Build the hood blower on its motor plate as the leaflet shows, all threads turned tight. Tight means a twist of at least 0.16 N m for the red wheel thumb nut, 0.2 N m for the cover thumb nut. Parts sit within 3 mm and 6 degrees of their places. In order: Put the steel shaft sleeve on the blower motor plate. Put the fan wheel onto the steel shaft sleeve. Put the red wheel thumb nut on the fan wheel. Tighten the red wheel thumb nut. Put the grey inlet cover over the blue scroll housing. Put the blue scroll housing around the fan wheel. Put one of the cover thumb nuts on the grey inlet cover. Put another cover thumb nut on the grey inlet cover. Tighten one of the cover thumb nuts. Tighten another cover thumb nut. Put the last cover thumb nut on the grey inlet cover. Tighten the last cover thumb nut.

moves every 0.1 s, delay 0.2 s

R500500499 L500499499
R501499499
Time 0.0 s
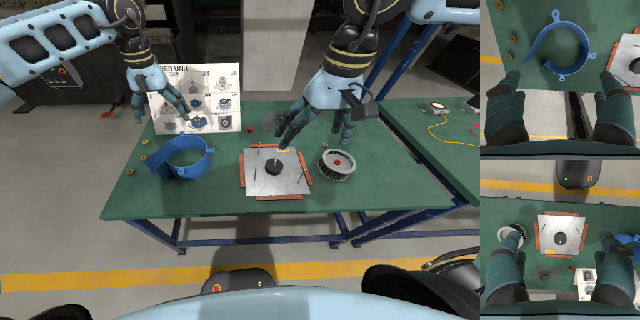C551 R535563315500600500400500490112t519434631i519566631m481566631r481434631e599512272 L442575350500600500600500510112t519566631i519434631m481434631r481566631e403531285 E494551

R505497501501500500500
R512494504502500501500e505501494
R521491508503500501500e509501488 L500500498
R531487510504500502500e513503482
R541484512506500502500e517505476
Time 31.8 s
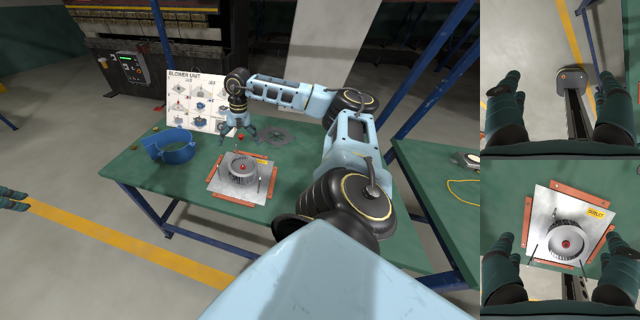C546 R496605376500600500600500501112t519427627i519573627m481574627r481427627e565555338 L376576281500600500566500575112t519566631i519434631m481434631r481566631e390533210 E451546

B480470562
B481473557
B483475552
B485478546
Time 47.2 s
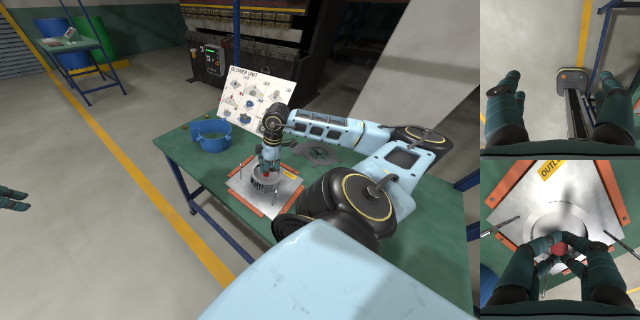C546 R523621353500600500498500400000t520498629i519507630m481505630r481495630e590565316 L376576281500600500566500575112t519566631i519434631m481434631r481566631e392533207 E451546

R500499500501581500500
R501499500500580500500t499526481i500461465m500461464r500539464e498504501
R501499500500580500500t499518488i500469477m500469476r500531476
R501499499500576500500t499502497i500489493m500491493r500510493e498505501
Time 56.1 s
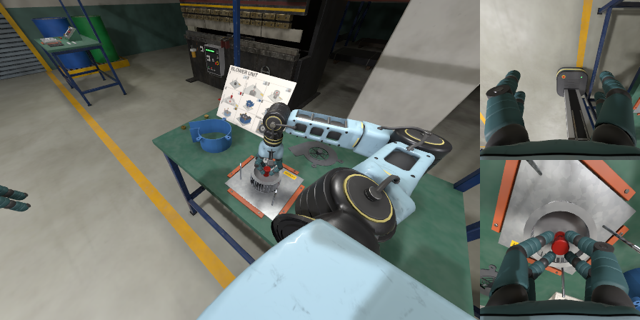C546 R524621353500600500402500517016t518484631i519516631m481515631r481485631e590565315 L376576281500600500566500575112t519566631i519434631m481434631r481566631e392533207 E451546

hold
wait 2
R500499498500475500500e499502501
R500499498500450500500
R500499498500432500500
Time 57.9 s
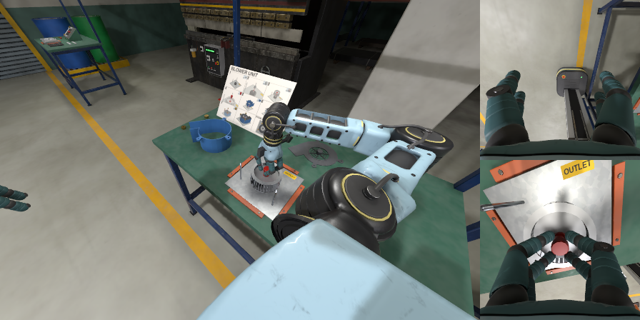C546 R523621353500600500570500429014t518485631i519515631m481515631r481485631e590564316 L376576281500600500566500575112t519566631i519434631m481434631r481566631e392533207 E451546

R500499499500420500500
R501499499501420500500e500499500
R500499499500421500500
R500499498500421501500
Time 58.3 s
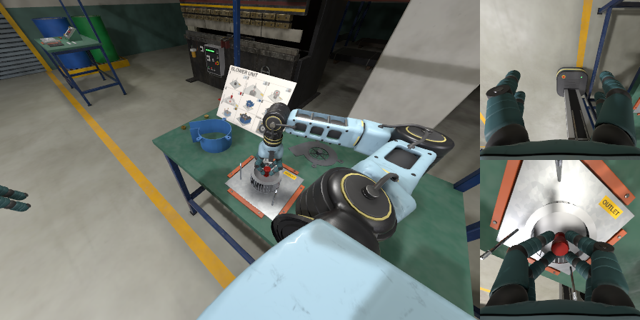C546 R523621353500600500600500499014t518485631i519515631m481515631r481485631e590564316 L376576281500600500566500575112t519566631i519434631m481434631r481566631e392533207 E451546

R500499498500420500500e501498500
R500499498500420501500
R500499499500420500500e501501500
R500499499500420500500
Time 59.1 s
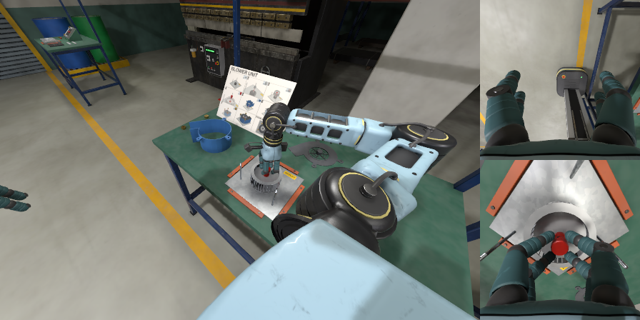C546 R523621353500600500469500595010t518487631i519513631m481514631r481487631e591562316 L376576281500600500566500575112t519566631i519434631m481434631r481566631e392533207 E451546

Rt501500500i500494500m500494500r500506500
R501499499500487500500t500499500i500499500r500501500
Rt500502499i500497498m500498499r500503498
Rt500514493i500479488m500481489r500521488
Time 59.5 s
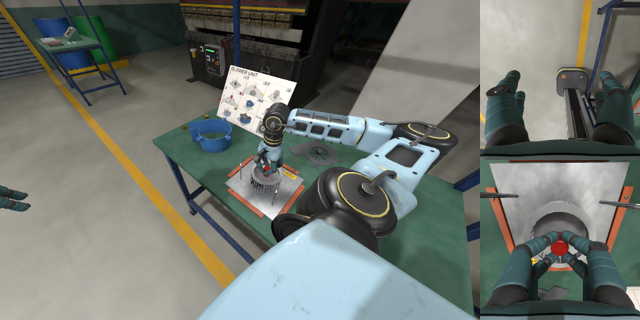C546 R523621353500600500423500564002t519491631i519509632m481509631r481491632e591562316 L376576281500600500566500575112t519566631i519434631m481434631r481566631e392533207 E451546

Rt500525485i500463473m500466474r500537473
Rt500527483i500460468m500463470r500539469
R501499499500513500500t499527480i500459462m500461464r500541463e499502501
R501498498500537500500
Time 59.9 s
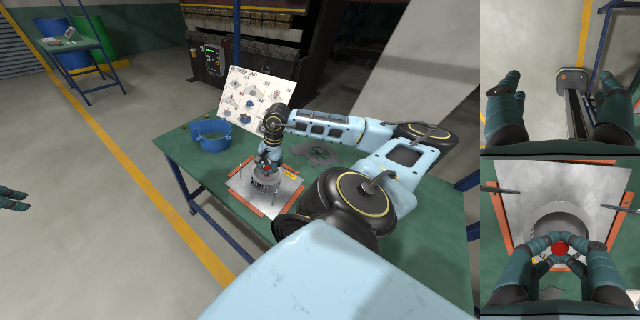C546 R524621353500600500421500561000t519495629i519506630m481505630r481494630e591562316 L376576281500600500566500575112t519566631i519434631m481434631r481566631e393533207 E451546

R500498499500559500500t499526481e499504501
R500498499500572500500r500539464
R500498499500577500500
R500498499500579500500e499502501
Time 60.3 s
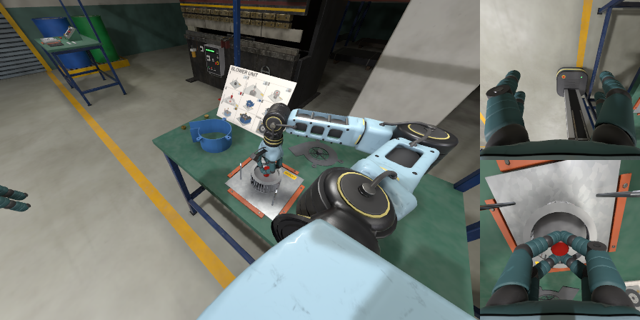C546 R524621353500600500444500583000t519496628i519505630m481505630r481496630e591562316 L376576281500600500566500575112t519566631i519434631m481434631r481566631e393533207 E451546

R500498499500580500500
R500498499501580500500e500503500
R500498499501580500500
R500498499500580500500e499502501
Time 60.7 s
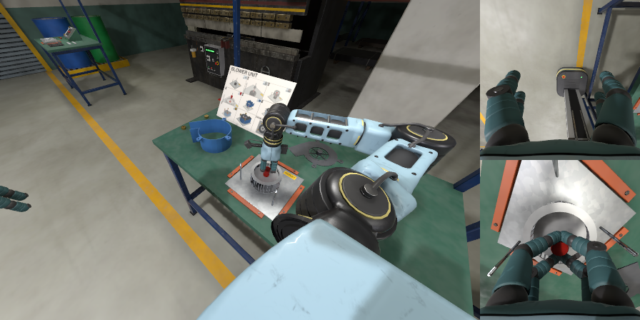C546 R523621353500600500527501596000t519496628i519505630m481505630r481495630e591563316 L376576281500600500566500575112t519566631i519434631m481434631r481566631e392533207 E451546

R500498499500580500500
R500499499500580500500e499502501
R500499499500579499500
R500498499500579499500e500502501
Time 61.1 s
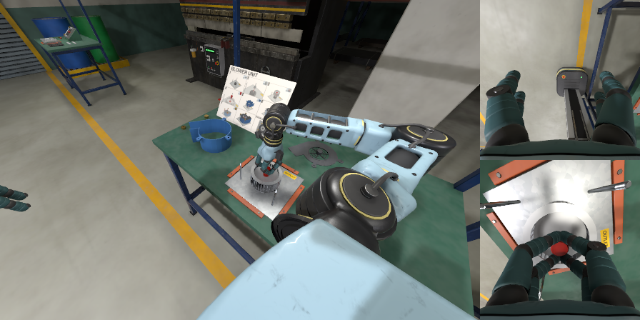C546 R523621353499600500592501539000t519496628i519505630m481505630r481496630e591563316 L376576281500600500566500575112t519566631i519434631m481434631r481566631e392533207 E451546

R500498499500580500500
R500498499501580500500e500502500
R500498499501580500500
R500499499500580500500e500504500
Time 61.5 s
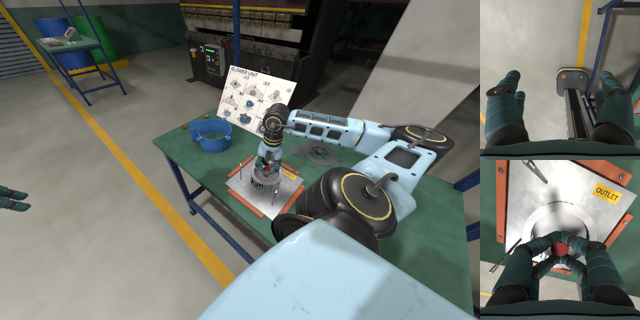C546 R523621353500600500589500454000t519496628i519505630m481505630r481496630e591564316 L376576281500600500566500575112t519566631i519434631m481434631r481566631e392533207 E451546

R500499499500580500500
R500498499500580500500
R500498499500580499500e499502502
R500498499500579500500
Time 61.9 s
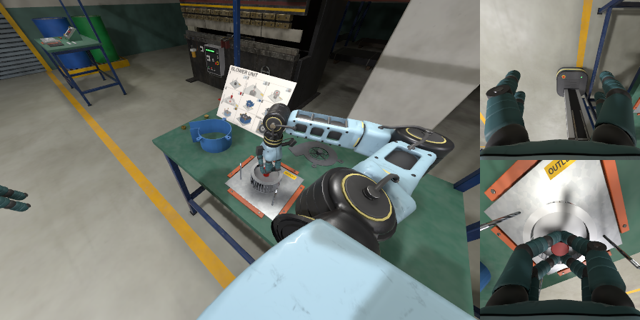C546 R523621353499600500519500402000t519496628i519505630m481505630r481496630e591565315 L376576281500600500566500575112t519566631i519434631m481434631r481566631e392533207 E451546

R500498499500579500500e499504501
R501498499500580500500
R501499499500580500500t499523484i500462467m500464469r500536468
R500498499500580500500t499511494i500477485m500479486r500521486e499502501
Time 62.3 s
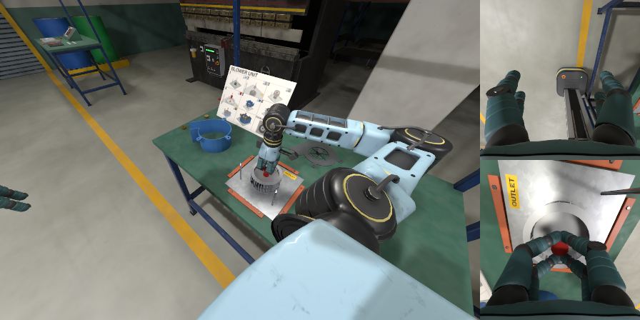C546 R523621353500600500428500431000t519496628i519505630m481505630r481496630e590565315 L376576281500600500566500575112t519566631i519434631m481434631r481566631e392533207 E451546

R500498499500566500500t499495501i500500498m500501499r500499499
R501499499500543500500t499489503i500509501m500510502r500490502
Rm500509501r500490501
Rt500491502i500509501m500508501r500490501
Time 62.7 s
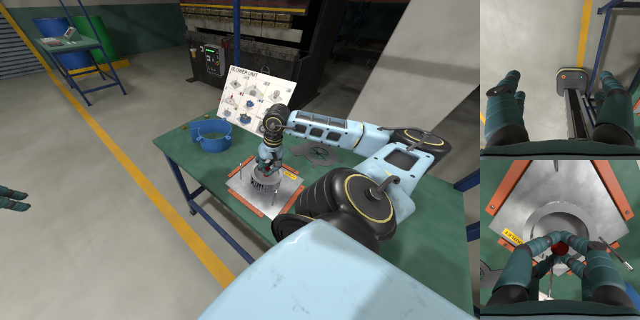C546 R523622353500600500400500505000t519494629i519506630m481506630r481494630e590566315 L376576281500600500566500575112t519566631i519434631m481434631r481566631e392533207 E451546

R500499499t500496501i500508501m500506501
Rt500499500i500504500m500502500r500498500
Ri500501500
R500499498500496500500i500498500
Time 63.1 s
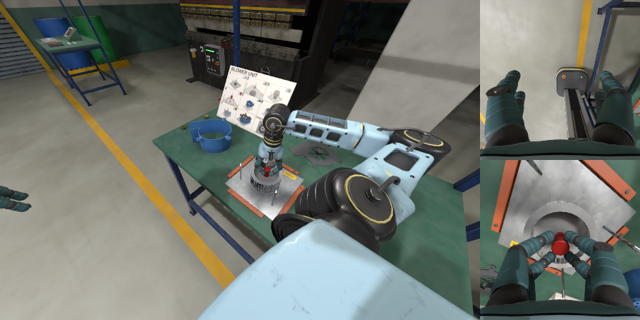C546 R524622353500600500401500517016t519484631i519516631m481515631r481484631e590566315 L376576281500600500566500575112t519566631i519434631m481434631r481566631e392533207 E451546

R500499498500475500500
R500499498500451500500e500499501
R500499499500433500500
R500499499500425500500e500499501
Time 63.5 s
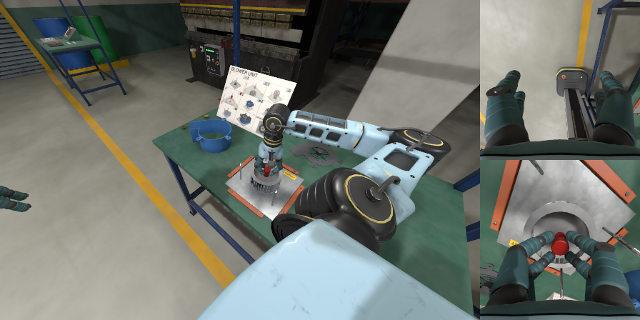C546 R524621353500600500400500510015t519485631i519516631m481515631r481484631e590566315 L376576281500600500566500575112t519566631i519434631m481434631r481566631e392533207 E451546

R500499499500422500500
R500499498500421500500e498500502
R500499498500421500500
R500499498500420500500
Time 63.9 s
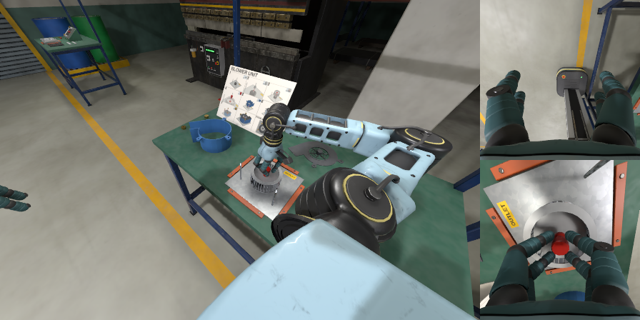C546 R523621353500600500430500429014t519485631i519515631m481515631r481484631e590565316 L376576281500600500566500575112t519566631i519434631m481434631r481566631e392533207 E451546

R500499499500420500500e500499501
R500499499500420500500
R501499499500421500500
R501499499500421500500e501498500
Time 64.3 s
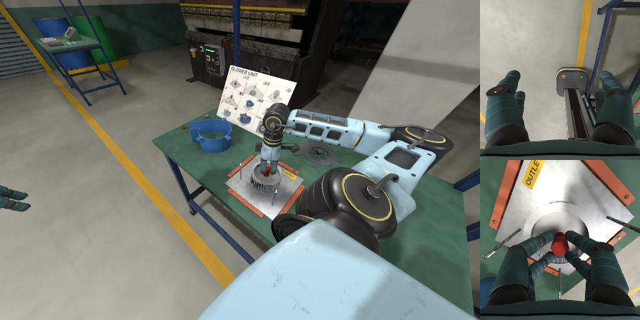C546 R523621353500600500511500401014t519485631i519515631m481515631r481484631e590564316 L376576281500600500566500575112t519566631i519434631m481434631r481566631e392533207 E451546

R501500498500420500500
R500499499500420501500e500501500
R500499499500420501500
R500499499500420501500
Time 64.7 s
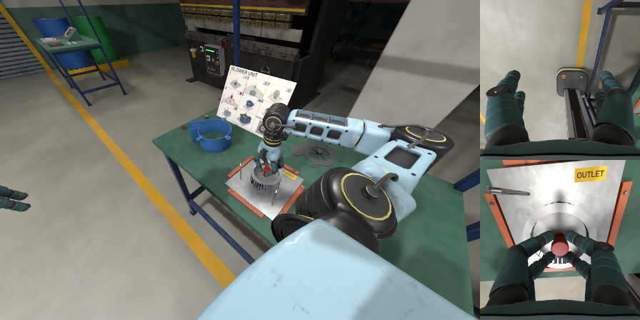C546 R524621353500600500584500446014t519485631i519515631m481515631r481484631e590564316 L376576281500600500566500575112t519566631i519434631m481434631r481566631e392533207 E451546

R500499498500420500500e500499501
R500499499501421500500
R500499499500421500500e500501501
R500500499500421501500
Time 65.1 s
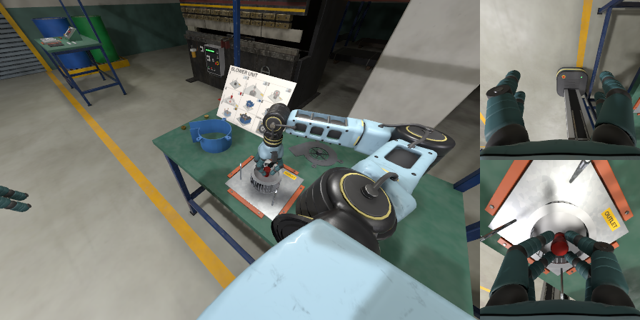C546 R524621353500600500598500522014t519485631i519515631m481515631r481484631e590563316 L376576281500600500566500575112t519566631i519434631m481434631r481566631e392533207 E451546

R500499498500420501500
R500499498500420500500e499500501
R500499499500420500500
R500499499500420500500t500505500i500494500m500496500r500504500
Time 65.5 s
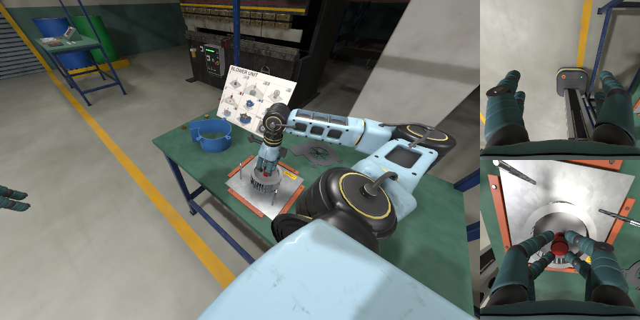C546 R523621353500600500545500589014t519485631i519515631m481515631r481484631e591563316 L376576281500600500566500575112t519566631i519434631m481434631r481566631e392533207 E451546

R500500499500420500500e500498501
R500499499500424500500t500505500m500496500r500504500
R501499499500445500500t500505500i500494500m500496500r500504500
R501499499500469500500t500505500i500494500m500496500r500504500
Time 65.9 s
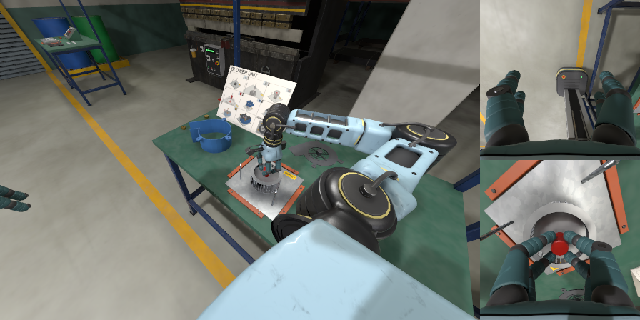C546 R523621353500600500449500586006t519489631i519511631m481512631r481487631e591563316 L376576281500600500566500575112t519566631i519434631m481434631r481566631e392533207 E451546

Rt500505500i500499499m500496500r500504500
Rt500504500m500495500r500499500
Ri500500499m500495500r500499500
R500500499t500507497i500487495m500490496r500510496
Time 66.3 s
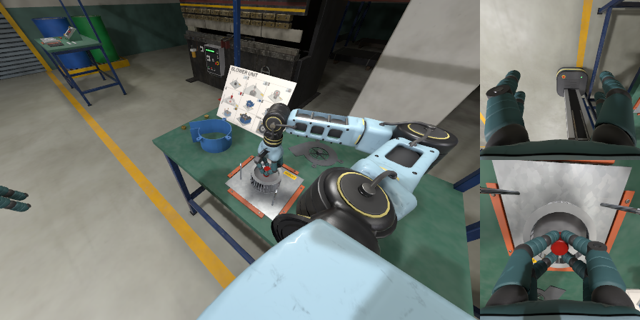C546 R524621353500600500421500562000t519492632i519509632m481509631r481490631e591562316 L376576281500600500566500575112t519566631i519434631m481434631r481566631e393533207 E451546

R500500499500514500500t500519489i500469482m500473483r500529484
R500500499500537500500t499529479i500457466m500461467r500541468e499503501
R501499499500559500500t499529478i500458464m500462466r500539467
R501499498500572500500t499523485i500465474m500468476r500532477
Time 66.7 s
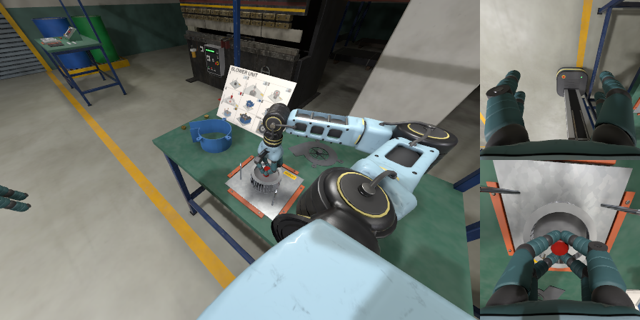C546 R523621353500600500426500567000t519495631i519506631m481505630r481494630e591562316 L376576281500600500566500575112t519566631i519434631m481434631r481566631e392533207 E451546

R500499499500577500500t499524484i500463471m500467473r500533474e499503501
R500499499500579500500t499527481i500460466m500463469r500536470
R500499499500579500500t499529478i500457461m500461464r500539465
R500499498501580500500e498503501
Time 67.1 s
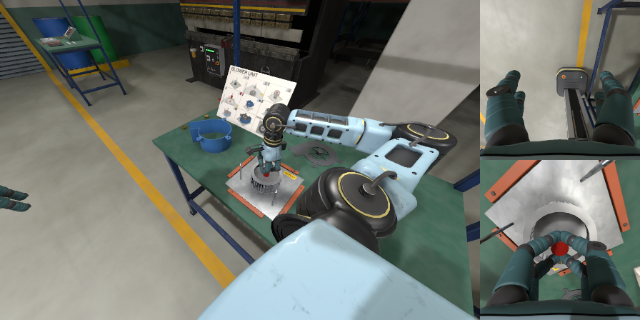C546 R524622353500600500483500599000t519496630i519506631m481505630r481495629e591563316 L376576281500600500566500575112t519566631i519434631m481434631r481566631e392533207 E451546

R500498499500580499500
R500498499500580500500
R500499499500580500500e499501501
R500499499501580500500
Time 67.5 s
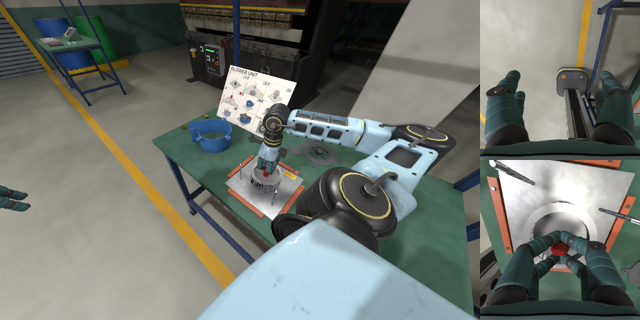C546 R523621353500600500566500575000t519496630i519505631m481505630r481495629e591563316 L376576281500600500566500575112t519566631i519434631m481434631r481566631e392533207 E451546

R500499499500580499500e500502501
R500499499500580499500
R500499499500580500500e498505501
R500499499500579500500
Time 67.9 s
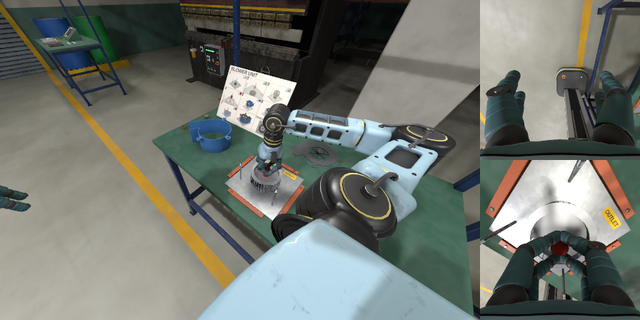C546 R523622353499600500600501496000t519496630i519505631m481505630r481495629e591563316 L376576281500600500566500575112t519566631i519434631m481434631r481566631e392533207 E451546

R500499499500579500500
R500499499500580500500e499502501
R500499499500580499500
R500499499500580499500
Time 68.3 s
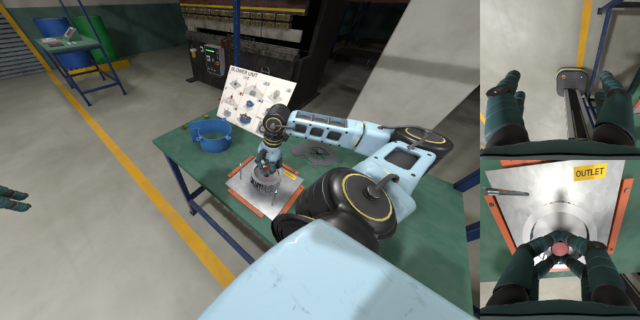C546 R523622353499600500551500414000t519496630i519505631m481505630r481495629e591565316 L376576281500600500566500575112t519566631i519434631m481434631r481566631e392533207 E451546

R500499499500580499500e500503501
R500498499500580500500
R501498499500580500500
R501499499500580500500e500501500
